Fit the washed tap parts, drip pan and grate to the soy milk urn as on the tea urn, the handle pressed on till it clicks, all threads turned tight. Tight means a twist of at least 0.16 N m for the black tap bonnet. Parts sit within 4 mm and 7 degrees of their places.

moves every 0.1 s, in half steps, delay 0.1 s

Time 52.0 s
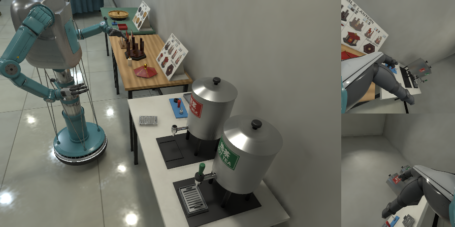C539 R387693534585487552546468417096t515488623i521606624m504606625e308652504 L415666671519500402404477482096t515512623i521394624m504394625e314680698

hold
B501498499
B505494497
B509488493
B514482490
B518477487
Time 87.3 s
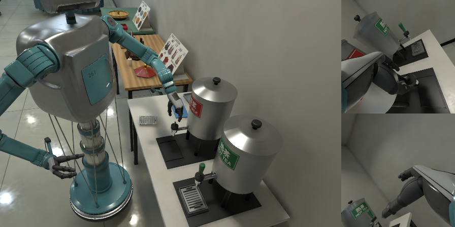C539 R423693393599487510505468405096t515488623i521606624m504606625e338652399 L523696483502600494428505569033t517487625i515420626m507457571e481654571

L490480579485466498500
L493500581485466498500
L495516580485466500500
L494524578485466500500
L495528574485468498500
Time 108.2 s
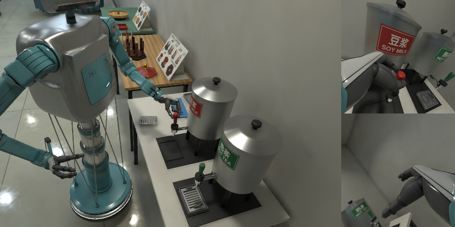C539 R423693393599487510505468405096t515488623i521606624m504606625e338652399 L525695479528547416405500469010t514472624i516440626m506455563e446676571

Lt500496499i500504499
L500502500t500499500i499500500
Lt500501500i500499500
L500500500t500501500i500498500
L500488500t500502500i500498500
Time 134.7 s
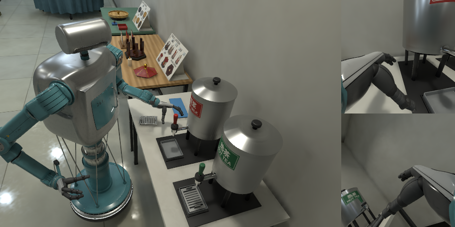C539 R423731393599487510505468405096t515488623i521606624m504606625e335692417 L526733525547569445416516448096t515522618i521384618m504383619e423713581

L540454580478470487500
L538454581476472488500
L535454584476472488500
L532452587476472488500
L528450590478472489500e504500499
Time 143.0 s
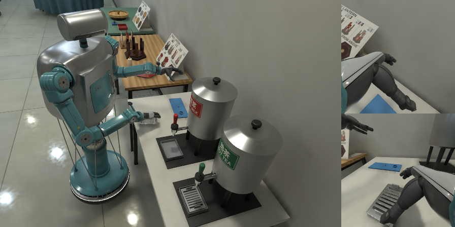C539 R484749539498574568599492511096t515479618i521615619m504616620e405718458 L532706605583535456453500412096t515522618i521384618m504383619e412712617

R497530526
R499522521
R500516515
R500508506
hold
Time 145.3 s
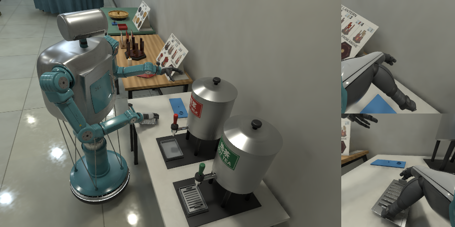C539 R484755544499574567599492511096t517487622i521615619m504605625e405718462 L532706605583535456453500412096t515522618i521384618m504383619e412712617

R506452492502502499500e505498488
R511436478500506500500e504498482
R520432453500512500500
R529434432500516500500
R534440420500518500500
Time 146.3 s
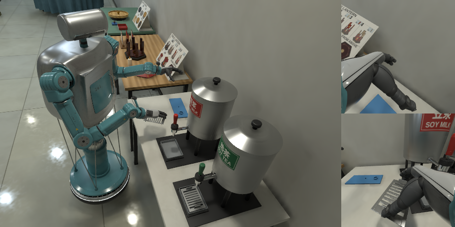C539 R498724514518574565598492482096t517488622i521615619m504605625e408715448 L532706605583535456453500412096t515522618i521384618m504383619e412712617

R519412462500528500500e536482488
R506404492500530500500e555472489
R493408527498532501500e567470511
R484426548498534501500e559482548
R488486532500534500500e517504554
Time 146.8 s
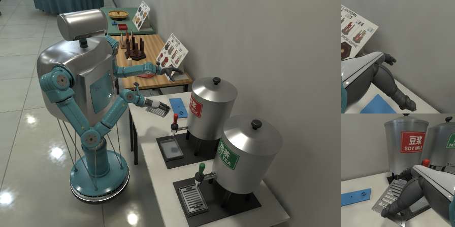C539 R499702514535574557589492455096t517488623i521615619m504606625e421709450 L532706605583535456453500412096t515522618i521384618m504383619e412712617

R501548502500534500500e475522536
R510584475500536500500e455528518
R513590463500536500500e456524514
R516590458498536501500e462520512
R518586458498536501500e469514517
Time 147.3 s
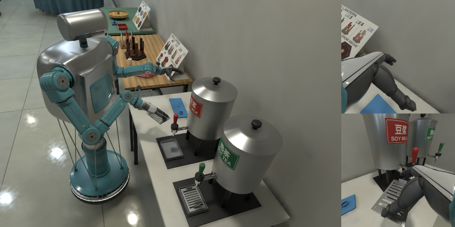C539 R502720507552574543570492429096t517488623i521615619m504606625e412715456 L532706605583535456453500412096t515522618i521384618m504383619e412712617

R521584455500536500500e479510520
R524582450500538500500e487508522
R530578444500538500500e500504523
R538568440500534500500e512496520
R542546441500522500500e522490506
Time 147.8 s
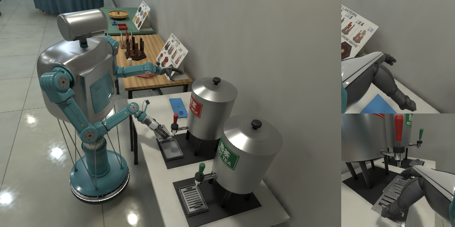C539 R509740494562574525545492411096t517488623i521615619m504606625e409717461 L532706605583535456453500412096t515522618i521384618m504383619e412712617

R545524444500512500500e527488493
R545512451e529488486
R542506457
R538504465
R533502470
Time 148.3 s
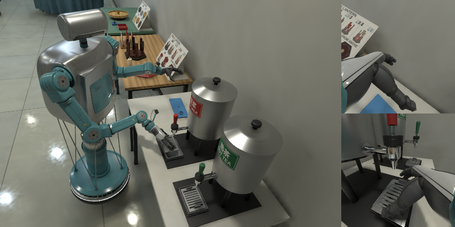C539 R522746480564574520538492408096t517488623i521615619m504606625e417713459 L532706605583535456453500412096t515522618i521384618m504383619e412712617

R520502482
hold
R500498500
hold
hold
hold
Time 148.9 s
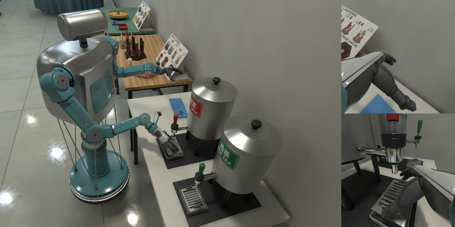C539 R524746478564574520538492408096t517488623i521615619m504606625e419712459 L532706605583535456453500412096t515522618i521384618m504383619e412712617

R499502502496500499500
R497506505494500500500
R497512505
R499516502
R501518502
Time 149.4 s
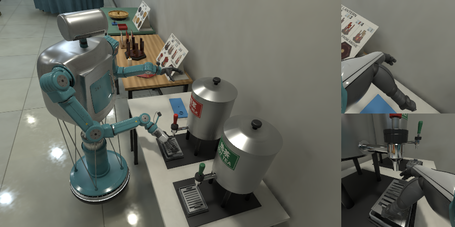C539 R524748479564575518538490408096t517488623i521615619m504606625e419712460 L532706605583535456453500412096t515522618i521384618m504383619e412712617

R500520500
R498518501
R498516501
hold
R500502500
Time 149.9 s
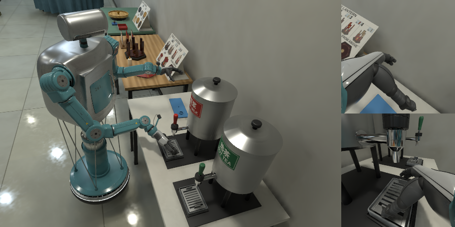C539 R524753479564575518538490408096t517488623i521615619m504606625e419712461 L532706605583535456453500412096t515522618i521384618m504383619e412712617

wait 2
R500502500t499505501m501490501
Rt500499500m500500501
R500502500i500501499m500501500
Rt500499500i500502499m500501500
Rt500499500i500503498m500501499
R500498500t500498500i500504498m500502499
R500488500t499492496i500508494m500508495
R498472499t498488493i500508493m500509494
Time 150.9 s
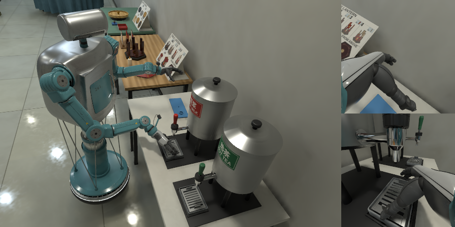C539 R524753479564575518538490408096t517484622i521619617m504610624e419712461 L532706605583535456453500412096t515522618i521384618m504383619e412712617

R486456493t498492495i500504496m500506496e490502478
R467448486t499499498i500499500
R439454475i500496503
R419462468i500495504
R416458471t501501500i500496503
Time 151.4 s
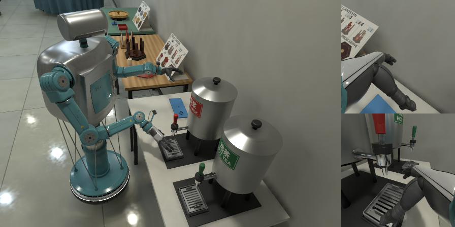C539 R512740474564575518538490408096t515477617i521621614m504617619e409716452 L532706605583535456453500412096t515522618i521384618m504383619e412712617

R424450479t500501500i500496503e448508460
R440454485t500500501i500496503
R456466491
R476482494
R493494498
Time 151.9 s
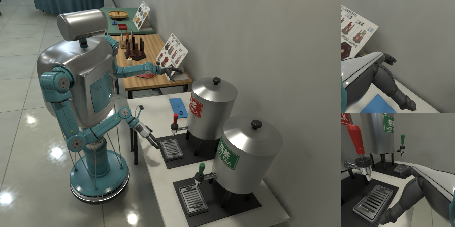C539 R498730471564574518538490408096t516477618i521616618m504617619e399717445 L532706605583535456453500412096t515522618i521384618m504383619e412712617

hold
hold
R500500500
hold
hold
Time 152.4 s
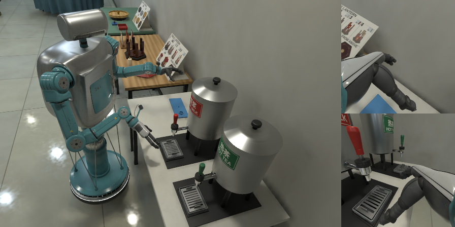C539 R498730470564575518538490408096t516477618i521616618m504617619e399717445 L532706605583535456453500412096t515522618i521384618m504383619e412712617

hold
hold
hold
hold
hold
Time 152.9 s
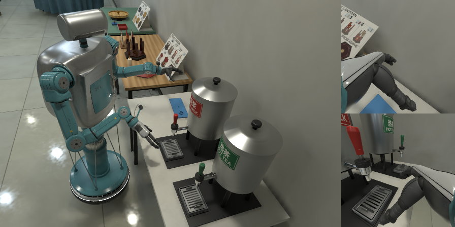C539 R498730470564575518538490408096t516477618i521616618m504617619e399717445 L532706605583535456453500412096t515522618i521384618m504383619e412712617

done
